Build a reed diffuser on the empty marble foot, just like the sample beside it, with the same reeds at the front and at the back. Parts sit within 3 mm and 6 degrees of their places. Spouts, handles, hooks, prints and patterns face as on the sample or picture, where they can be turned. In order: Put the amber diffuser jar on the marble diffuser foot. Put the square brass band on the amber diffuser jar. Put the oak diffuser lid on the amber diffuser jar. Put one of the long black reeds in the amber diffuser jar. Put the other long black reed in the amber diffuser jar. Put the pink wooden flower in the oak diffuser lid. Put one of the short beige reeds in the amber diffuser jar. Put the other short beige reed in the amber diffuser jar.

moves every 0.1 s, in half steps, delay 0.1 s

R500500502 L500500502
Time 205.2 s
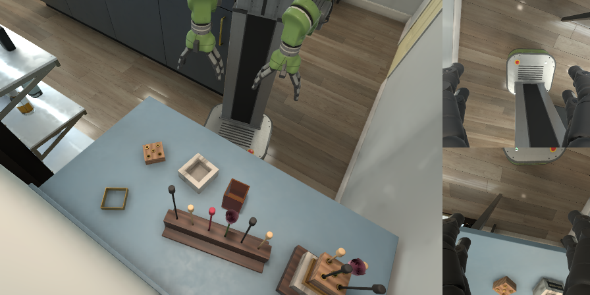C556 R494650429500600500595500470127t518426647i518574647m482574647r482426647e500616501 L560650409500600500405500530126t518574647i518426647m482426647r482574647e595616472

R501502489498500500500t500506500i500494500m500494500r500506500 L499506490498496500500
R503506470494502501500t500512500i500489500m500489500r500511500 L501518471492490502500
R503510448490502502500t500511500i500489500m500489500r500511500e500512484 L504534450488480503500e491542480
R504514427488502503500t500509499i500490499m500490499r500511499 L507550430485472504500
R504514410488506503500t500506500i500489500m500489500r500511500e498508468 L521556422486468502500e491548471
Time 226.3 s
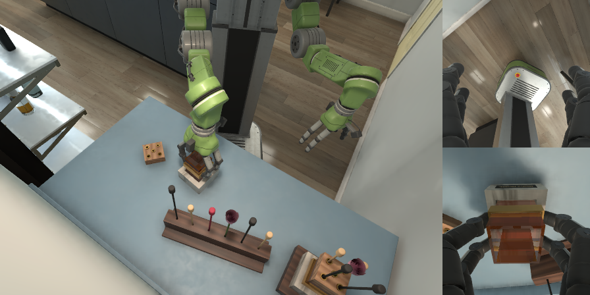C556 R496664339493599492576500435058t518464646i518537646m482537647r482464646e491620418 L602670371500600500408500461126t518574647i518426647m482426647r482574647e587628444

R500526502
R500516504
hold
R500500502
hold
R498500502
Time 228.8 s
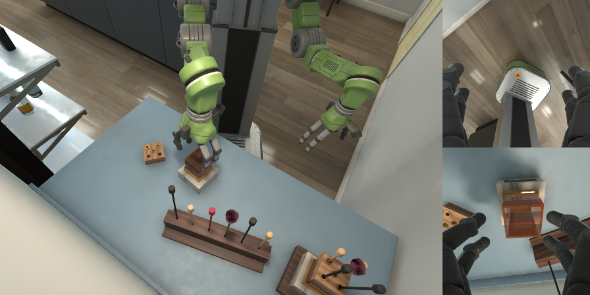C556 R491649342494600494571500430076t518454646i518546646m482545647r482454647e488613419 L602670371500600500408500461126t518574647i518426647m482426647r482574647e587628444

R406510552506534492500
R408528548506538494500
R416548540504538496500
R426562534504536496500
R440566526502530498500
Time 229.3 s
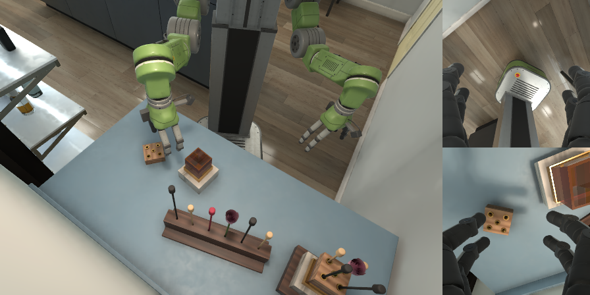C556 R468656354500600499544499410076t518454646i518546646m482545647r482454647e479620427 L602670372500600500408500461126t518574647i518426647m482426647r482574647e587628444

R454558518500524500500
R468542512500518502500
R480528510500512502500
R490514506
hold
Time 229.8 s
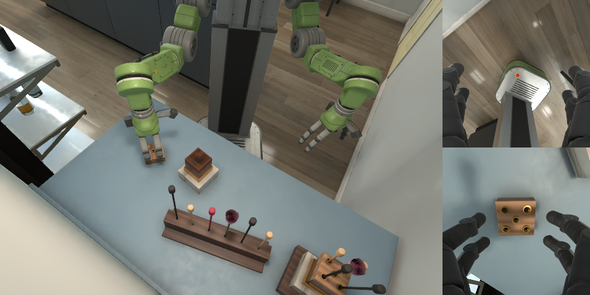C556 R458668358500600500528500404076t518454646i518546646m482545647r482454647e477627430 L602670371500600500408500461126t518574647i518426647m482426647r482574647e587628444

hold
hold
R502514502
R504530500500500498500
R502536500
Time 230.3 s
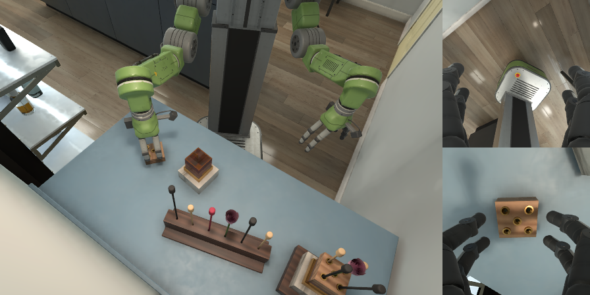C556 R458672358500600500527500404076t518454646i518546646m482545647r482454647e477629430 L602670372500600500408500461126t518574647i518426647m482426647r482574647e587628444

R500534500
R502530502
R502522502
R500512502
hold
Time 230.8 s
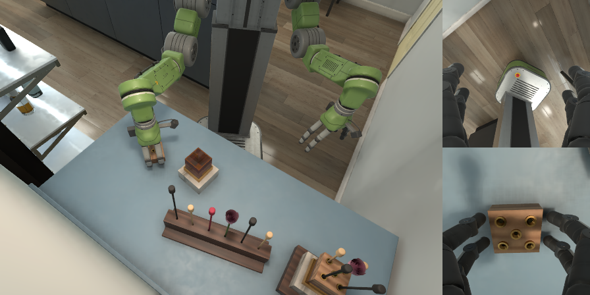C556 R458679358501600500528500404076t518454646i518546646m482545647r482454647e478632431 L602670371500600500408500461126t518574647i518426647m482426647r482574647e587628444

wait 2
Rt500506500i500494500m500494500r500506500
Rt500511500i500488500m500489500r500511500
Rt500512500i500488500m500488500r500512500
Rt500503500i500495500m500495500r500505500
Rt500510498i500484497m500484497r500515497
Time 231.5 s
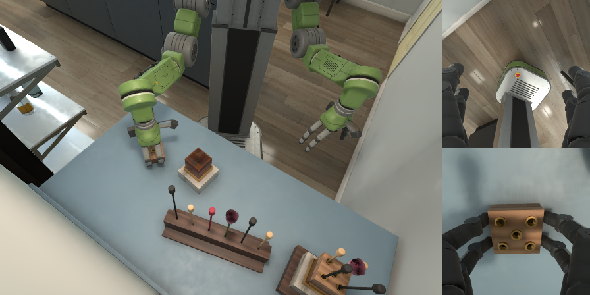C556 R458679358501600500527500404060t518462646i518538646m482538647r482462647e478632431 L602670371500600500408500461126t518574647i518426647m482426647r482574647e587628444

Rt500520496i500471493m500471493r500528493
Rt500525493i500464489m500464488r500535489
Ri500465490m500465490
hold
Rt500524494m500466490r500534490
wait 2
R504478500500498500500
R512454498500494502500
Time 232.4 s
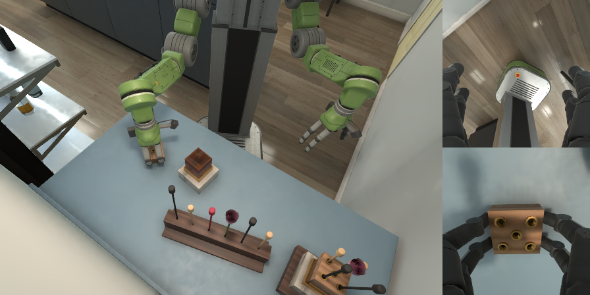C556 R458679358501600500528500404058t518464646i518537646m482537646r482463646e478632430 L602670371500600500408500461126t518574647i518426647m482426647r482574647e587628444

R528434490500486502500
R546420482500478502500
R558414476498472504500
R564416474498470504500
R566416472498468502500
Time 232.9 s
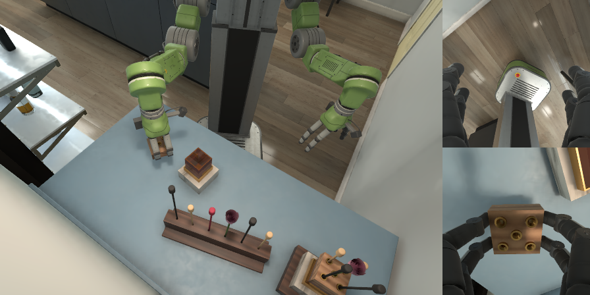C556 R469659353498600499545500411058t518464646i518537646m482537646r482463646e481620425 L602670371500600500408500461126t518574647i518426647m482426647r482574647e587628444

R568418470500468502500
R572426468500468500500
R574440466500468498500
R570468464502472496500
R560496468504478494500
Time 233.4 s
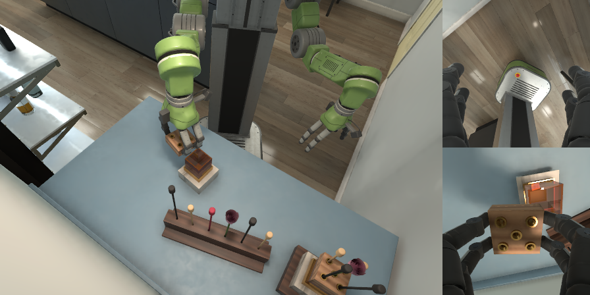C556 R488641344498600498569500428058t518464646i518537646m482537646r482463646e488606415 L602670371500600500408500461126t518574647i518426647m482426647r482574647e587628444

R540512478504486496500
R520516488502492496500
R508510498
hold
hold
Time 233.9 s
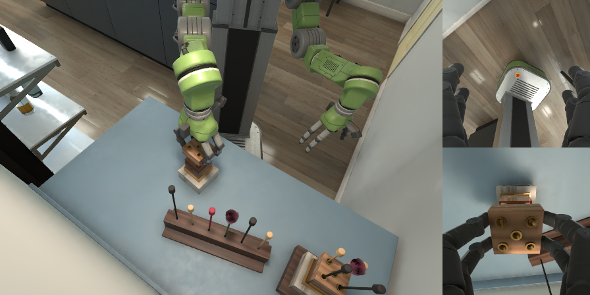C556 R496643339501600501576500435058t518464646i518537646m482537646r482463646e490606411 L602671371500600500408500461126t518574647i518426647m482426647r482574647e587628445

hold
hold
hold
R498500500
hold
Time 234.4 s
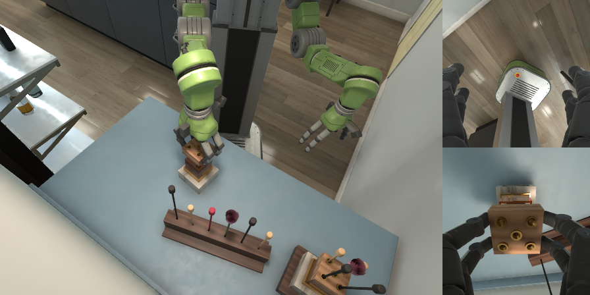C556 R496643339501600501576500435058t518464646i518537646m482537646r482463646e490607411 L602670371500600500408500461126t518574647i518426647m482426647r482574647e587628444

hold
R498498504
hold
hold
R500514502
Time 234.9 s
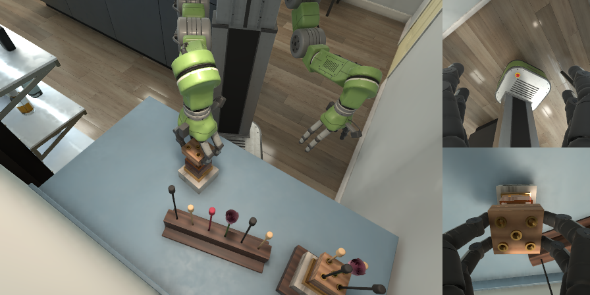C556 R496643339501600501576500435058t518464646i518537646m482537646r482463646e490607411 L602670371500600500408500461126t518574647i518426647m482426647r482574647e587628444

R500530502e500518502
R500534504e500514506
R500526504e500512506
R500518504e500508504
R500516504e500506502
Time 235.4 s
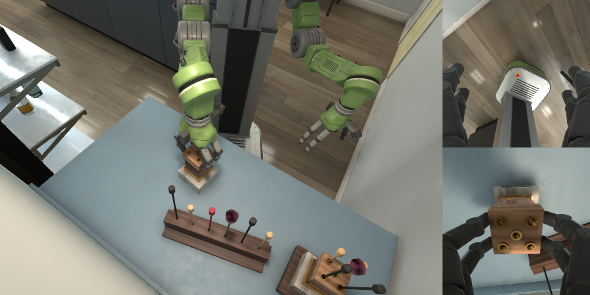C556 R496651339501600501576500435058t518464646i518537646m482537646r482463646e490610412 L602670371500600500408500461126t518574647i518426647m482426647r482574647e587628444

R500514502
R500512502
hold
R500500502
hold
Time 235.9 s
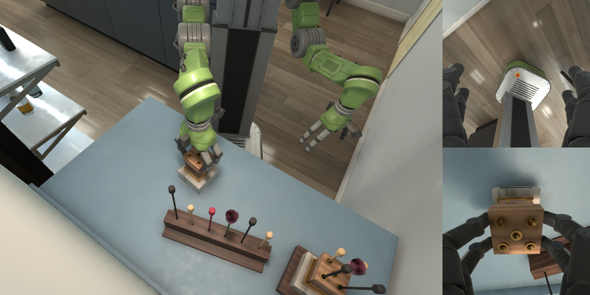C556 R496654339501600501576500435058t518464646i518537646m482537646r482463646e490612413 L602670371500600500408500461126t518574647i518426647m482426647r482574647e587628444

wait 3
R498500502t500512498i500482497m500482497r500518497
Rt500501500i500499500m500499500r500501500
Rt500499500i500501500m500501500r500499500
Rt500499500i500501500m500501500r500499500
Rt500498500i500501500m500501500r500498500
Rt500498500i500502500m500502500r500498500
Rt500492500i500507500m500507500r500493500
Rt500494500
Ri500504500
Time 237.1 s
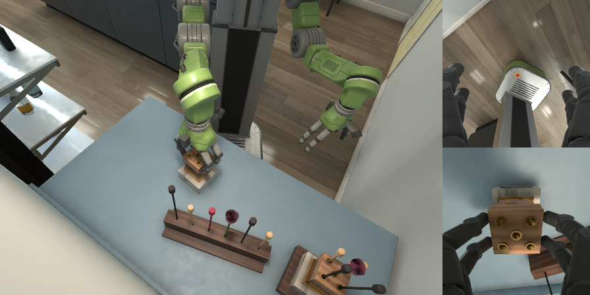C556 R496654339501600501576500435067t518459646i518541646m482541647r482459646e490612413 L602670371500600500408500461126t518574647i518426647m482426647r482574647e587628444

Rm500502500r500498500
R500488502
R500470502
R500460502
R500464504e500466498 Le500502498
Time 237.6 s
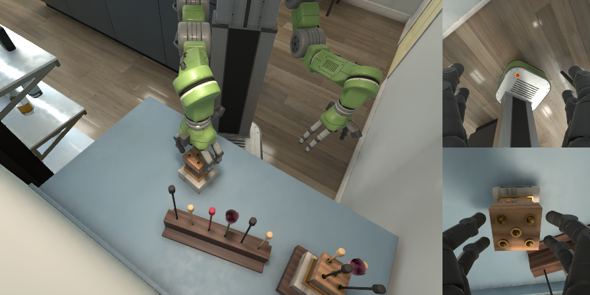C556 R496651339501600501576500435075t518454646i518545646m482546647r482454646e490610412 L602670371500600500408500461126t518574647i518426647m482426647r482574647e587628444

R500474504e500472500 Le500504498
hold
hold
hold
R506494498500488500500t500503500i500497500m500497500r500503500
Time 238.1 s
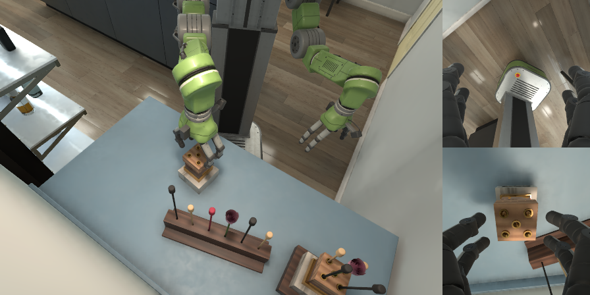C556 R496646339501600501576500435075t518454646i518545646m482546647r482454646e490605412 L602670371500600500408500461126t518574647i518426647m482426647r482574647e587628444

R514488496500476500500t500509500i500491500m500492500r500509500
R520484494500468500500t500512500i500488500m500488500r500512500
R522484492500464500500t500512500i500488500m500488500r500512500
R524482492500462500500t500512500i500488500m500488500r500512500
R524482492500462500500t500512500i500488500m500488500r500512500
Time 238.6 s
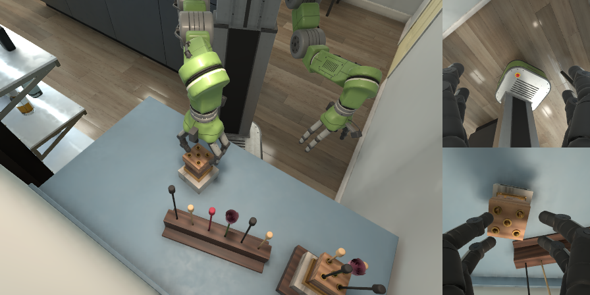C556 R501643337500600501590500456050t518467646i518533646m482534647r482466646e492600410 L602670371500600500408500461126t518574647i518426647m482426647r482574647e587628444

R524482494500462500500t500510500i500489500m500488500r500512500
R524482494500462500500t500505499i500492498m500491498r500508498
R524484492500462500500t500501500i500499500m500499500r500501500
R524484492500462498500t500502499i500497499m500497499r500503499
R522482492500462498500t500510497i500486496m500486496r500514496
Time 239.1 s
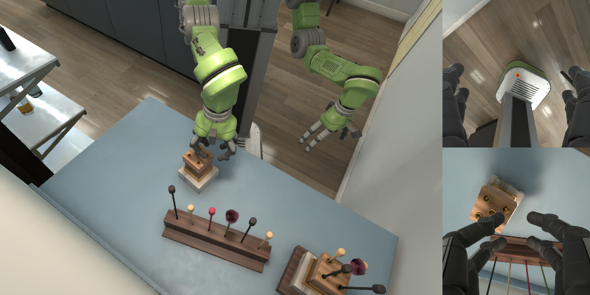C556 R507639335500600502599501487027t518478646i518521645m482521646r482479645e495596407 L602670371500600500408500461126t518574647i518426647m482426647r482574647e587628444

R522482492500460500500t500501501i500500501m500499501r500500501
R524482494500460500500t500503500i500496499m500495499r500504499
R524482494500462500500t500495502i500506502m500506502r500494502
R522482492500462500500i500504501m500504501
R522484492500462500500t500497501r500496502
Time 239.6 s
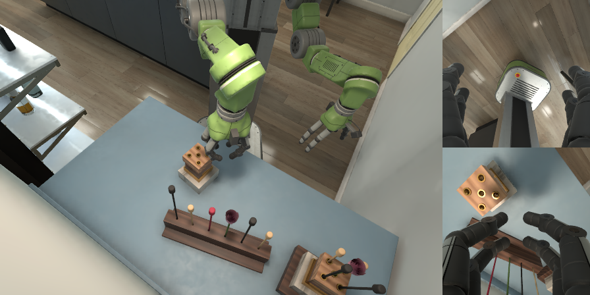C556 R514634332499600502596500528021t518481646i518518645m482517645r482482645e499588403 L602670371500600500408500461126t518574647i518426647m482426647r482574647e587628444

R524484494500462500500i500502501r500498501e514492486
R524482494498462500500e514496486
R522482492500462500500e514490486
R522482492500462500500e514486484
R524482494500462500500e514488486
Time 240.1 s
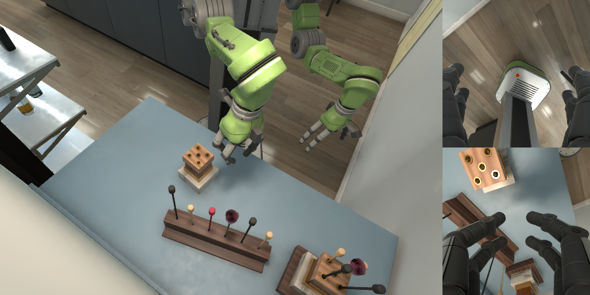C556 R521630329498600502580500560026t518479647i518521646m482520646r482479647e503585400 L602670371500600500408500461126t518574647i518426647m482426647r482574647e587629444

R522482494500462500500
R522482492500462500500
R524484492500462500500e514484486
R522484492500462500500e516488484
R520484490500462502500e516492482 Le500494496
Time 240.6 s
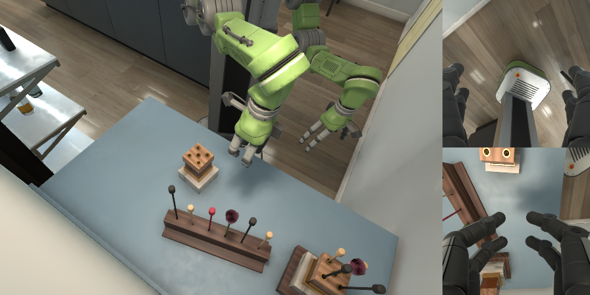C556 R527626327497600502556500583026t518479647i518521647m482520646r482479647e506581397 L602670371500600500408500461126t518574647i518426647m482426647r482574647e587629444

R520484490502464504500
R518488488502464508500
R516490486502464510500e524478478
R514490484502464512500e526482478
R514490484502464516500e528482480
